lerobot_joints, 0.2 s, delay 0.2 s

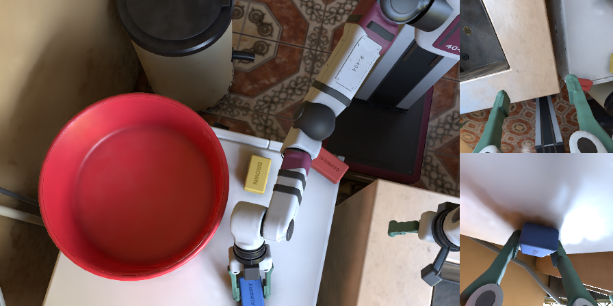R joints 56 28 44 40 -63 155, 700 -345 23, 64 20 -74, -30 95 0, 49. L joints 107 -2 10 -157 109 -153, 523 -63 223, 0 0 -100, 0 -100 0, 100. Torso joints 693. Camera 675 -393 1147, -23 -6 -97, -24 97 -1
{"right_j1.pos": 55.5, "right_j2.pos": 28.0, "right_j3.pos": 43.6, "right_j4.pos": 40.0, "right_j5.pos": -62.7, "right_j6.pos": 155.2, "right_grip.pos": 49, "left_j1.pos": 107.5, "left_j2.pos": -1.8, "left_j3.pos": 9.6, "left_j4.pos": -156.8, "left_j5.pos": 109.0, "left_j6.pos": -152.6, "left_grip.pos": 100, "t1.pos": 693.0}

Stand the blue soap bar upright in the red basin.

{"right_j1.pos": 55.6, "right_j2.pos": 29.1, "right_j3.pos": 47.8, "right_j4.pos": 39.7, "right_j5.pos": -66.5, "right_j6.pos": 153.6, "right_grip.pos": 38, "left_j1.pos": 105.6, "left_j2.pos": -1.8, "left_j3.pos": 13.7, "left_j4.pos": -157.1, "left_j5.pos": 111.1, "left_j6.pos": -151.6, "left_grip.pos": 100, "t1.pos": 693.1}
